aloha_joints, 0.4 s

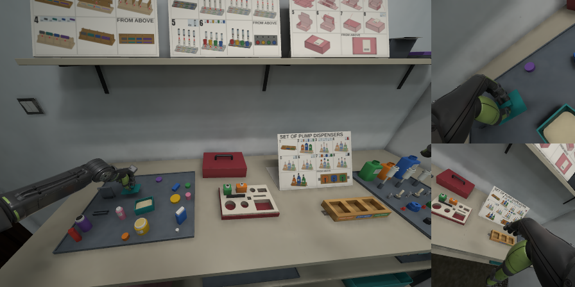R joints 120 72 -58 114 -81 114 -137, 332 -334 464, -1 0 -100, 100 0 -1, 96, tips 15 -12 123, 21 106 124, 4 106 125, -13 107 122, -28 104 102. L joints 64 75 -76 87 60 -48 42, 526 504 80, 1 0 -100, -94 -33 -1, 7, tips 15 -35 124, 24 -57 125, 6 -58 125, -10 -41 57, -22 -41 52. Torso joints 463. Base. Head 10 30. Camera 111 16 607, 85 15 -51, 17 -99 0
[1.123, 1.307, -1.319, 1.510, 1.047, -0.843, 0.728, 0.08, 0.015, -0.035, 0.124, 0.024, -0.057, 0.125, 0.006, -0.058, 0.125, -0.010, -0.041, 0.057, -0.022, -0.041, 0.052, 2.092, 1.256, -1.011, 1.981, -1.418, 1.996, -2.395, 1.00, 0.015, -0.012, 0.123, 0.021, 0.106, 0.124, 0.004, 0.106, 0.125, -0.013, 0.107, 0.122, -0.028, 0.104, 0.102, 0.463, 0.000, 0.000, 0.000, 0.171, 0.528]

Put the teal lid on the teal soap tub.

[1.088, 1.336, -1.301, 1.883, 0.788, -1.119, 1.236, 0.00, 0.016, -0.047, 0.120, 0.023, -0.051, 0.123, 0.006, -0.051, 0.122, -0.011, -0.042, 0.056, -0.021, -0.041, 0.052, 2.090, 1.255, -1.012, 1.980, -1.421, 1.995, -2.396, 1.00, 0.015, -0.012, 0.123, 0.021, 0.106, 0.124, 0.004, 0.106, 0.125, -0.013, 0.107, 0.122, -0.028, 0.104, 0.102, 0.463, 0.000, 0.000, 0.000, 0.171, 0.528]
